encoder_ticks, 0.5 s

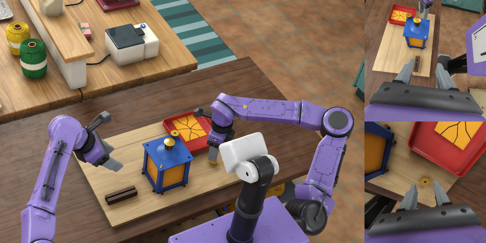R joints 133 48 54 111 86 95 -16, 465 -204 72, 0 1 -100, 62 -78 0, 42. L joints 153 61 53 104 1 -96 155, 429 185 261, -2 -63 -77, -100 3 0, 56. Torso joints 641. Camera -581 657 1566, 58 -39 -71, -47 -88 10
3558,2599,2666,3306,3030,3135,1862,42,3785,2747,2649,3232,2063,960,3811,56,641

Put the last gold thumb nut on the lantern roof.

3537,2601,2659,3315,3020,3108,1870,39,3784,2746,2649,3231,2063,960,3811,56,641
